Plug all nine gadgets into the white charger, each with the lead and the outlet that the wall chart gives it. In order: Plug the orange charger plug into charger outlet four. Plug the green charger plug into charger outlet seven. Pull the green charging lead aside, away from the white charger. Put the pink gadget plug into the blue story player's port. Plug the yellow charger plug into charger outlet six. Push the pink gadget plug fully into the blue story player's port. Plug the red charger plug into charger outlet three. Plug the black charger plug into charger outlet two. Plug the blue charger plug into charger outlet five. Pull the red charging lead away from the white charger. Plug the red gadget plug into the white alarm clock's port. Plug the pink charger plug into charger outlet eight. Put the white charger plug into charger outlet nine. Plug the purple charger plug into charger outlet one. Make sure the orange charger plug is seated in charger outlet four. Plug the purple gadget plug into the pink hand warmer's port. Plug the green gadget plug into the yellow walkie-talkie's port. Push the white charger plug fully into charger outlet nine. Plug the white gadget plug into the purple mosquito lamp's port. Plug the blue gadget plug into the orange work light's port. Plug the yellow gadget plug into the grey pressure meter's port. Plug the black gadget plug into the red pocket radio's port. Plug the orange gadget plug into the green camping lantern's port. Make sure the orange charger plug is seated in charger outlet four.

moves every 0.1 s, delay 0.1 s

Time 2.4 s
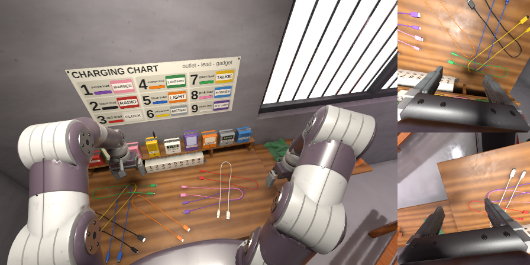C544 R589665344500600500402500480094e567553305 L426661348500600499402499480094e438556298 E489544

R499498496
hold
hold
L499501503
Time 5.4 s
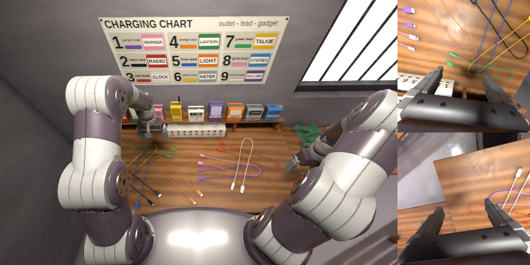C552 R609662329500600500400500498094e580551296 L449658363499600499400499499094e452554313 E500552

hold
R494500499500503500471 L494498495501501500465
R487501498501506500460 L487497489502503499460
R477502496502511499460 L478496482504506499460
R469503495502515499460 L469494476505508499470
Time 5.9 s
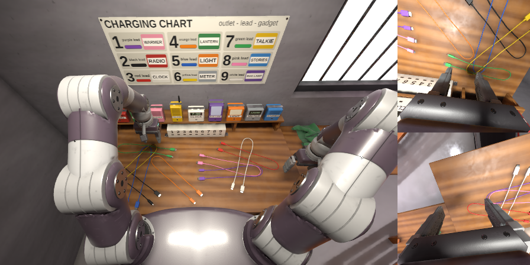C552 R603664328500600501400500509094e577550296 L444658359501600503400500504033e448551309 E500552

R464503494502517499500 L464493472506509498500
R463504494503518499500 L463494470506510498500
R463504495503518499466 L463494470505510499500
R462504495502518499500 L463493470505510499500
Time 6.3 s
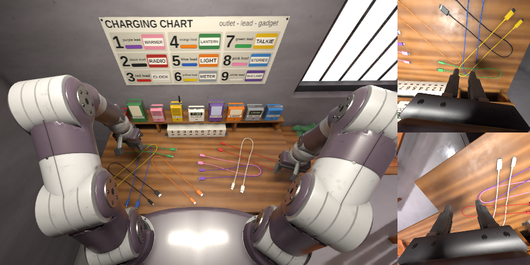C552 R587666326504600504406502535033e569547295 L429655347505599512402503519024e441546298 E500552

R462504495502518499500 L463494470505510498500
R462504495502518499500 L463494470505510498500
R462504495502518499500 L463494469505510497500
R462504494502519499500 L463494469505510497500
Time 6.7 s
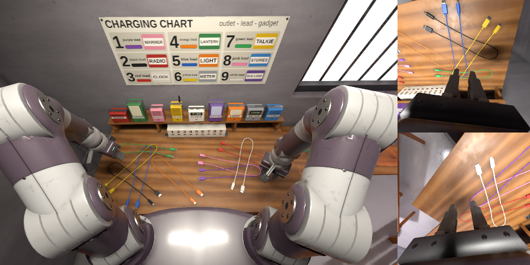C552 R571668324508599505420503560033e558547294 L413652334512597519406505534024e433544288 E500552

R463504494502518499500 L465494471504509497500
R462504495502518499500e477504496 L468494473504509498500
R463505495501518499500e478503502 L476496480503507498500
R463505495501519499500e478504503 L485498488501504499500e493503496
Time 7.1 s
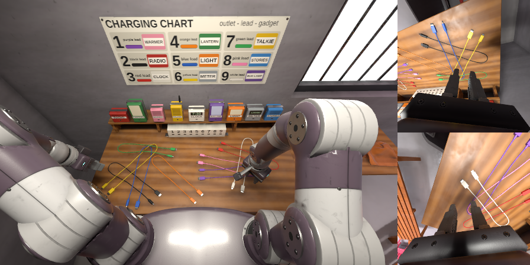C552 R554669322513599505441504580033e548548291 L400649323520595524412506546024e426544282 E500552

R464505495501519499500e478505504 L493499494500502500500e493499500
R463505495500518498500
R464507495500518498500
R465509495500518499500
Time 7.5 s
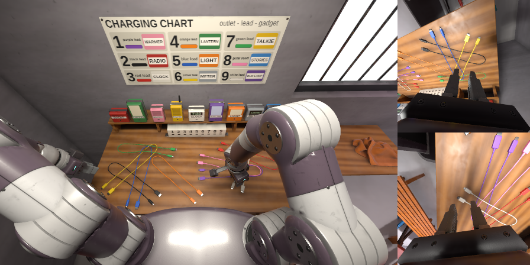C552 R538672319519598501467505594033e537552292 L398650321520595524412507548024e425545281 E500552

R466511496500518499500
R466514496500519499500
R466516496500519499500
R467516495499518499500
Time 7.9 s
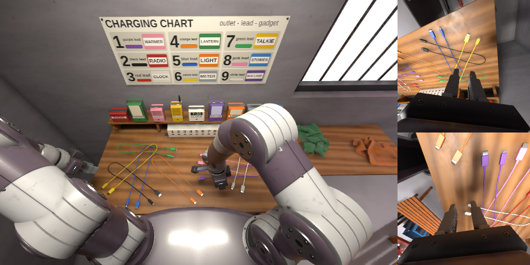C552 R522678317522597496495505600033e526559296 L398650321520595524412506548024e425544281 E500552

R468516495499518499500
R467517496499518499500
R469517496499518499500
R471515496499517499500
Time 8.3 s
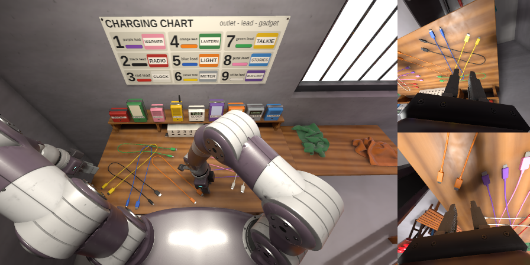C552 R508685315523597488523506597033e515567300 L398650321520595524412506548024e425544281 E500552

R478511497499512500500
R487507498500507500500
R494503499500504501500
R498500500
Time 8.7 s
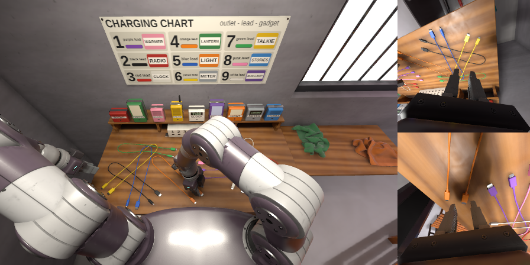C552 R501689314522596484536507593033e511572301 L398650321520595524412507548024e425544281 E500552

hold
R501499500500500500500
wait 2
R501500499
hold
L502498499
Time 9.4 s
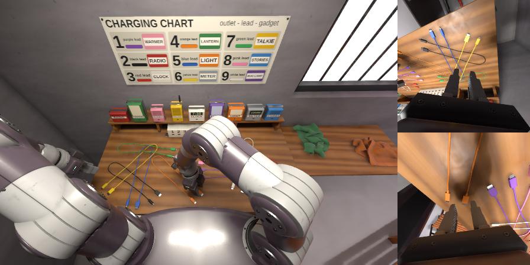C552 R501689314522596484536507593033e511572301 L398650321520595524412507548024e425544281 E500552

R502499498
hold
hold
hold
R500505501500500500503
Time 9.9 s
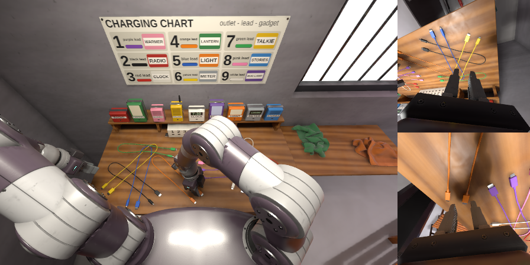C552 R501689314522596484536507593033e511572301 L398650321520595524412507548024e425544281 E500552

R500510503500500500505
R500514503
R500517502501499501500
R501513501
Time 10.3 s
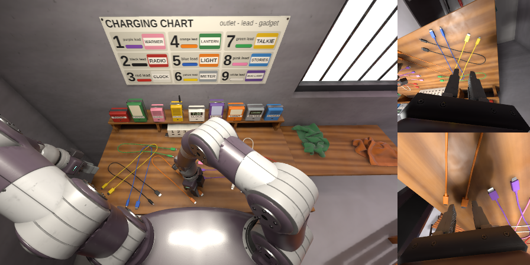C552 R501694315522596484536507593038e509577304 L398650321520595524412507548024e425544281 E500552

R501507500
R501503499500500500500
hold
hold
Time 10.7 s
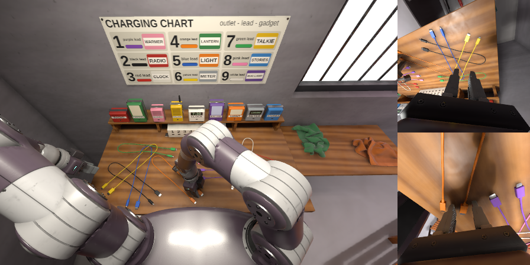C552 R501697315522596485535507593038e508579304 L398650321520595524412507548024e425544281 E500552

R501499499500500500462
hold
hold
hold
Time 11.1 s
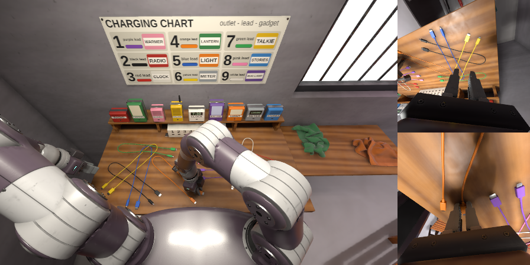C552 R501697315522596485535507593015e508578304 L398650321520595524412507548024e425544281 E500552

hold
hold
R501496499
R501491500
R501483501500497500500
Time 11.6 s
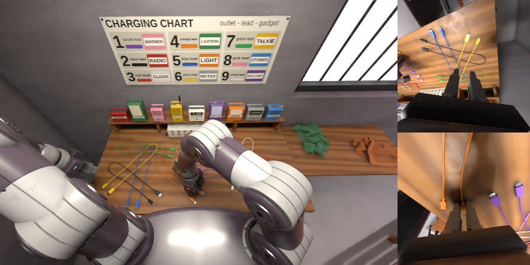C552 R501695315522596485535507593016e509577304 L398650321520595524412507548024e425544281 E500552

R501477501500493500500
R500474501500488500500
R499474504501484499500
R500477506501482499500
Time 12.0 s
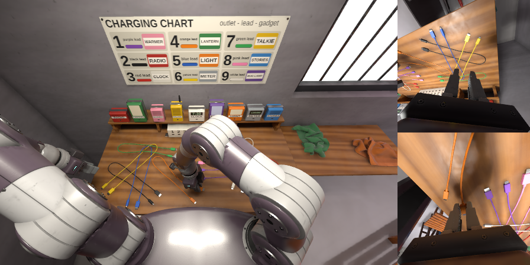C552 R501684317524596490518506598016e511569299 L398650321520595524412507548024e425544281 E500552

R499481509500482499500
R498488516500482499500
R498494521501482500500
R497497524501481500500
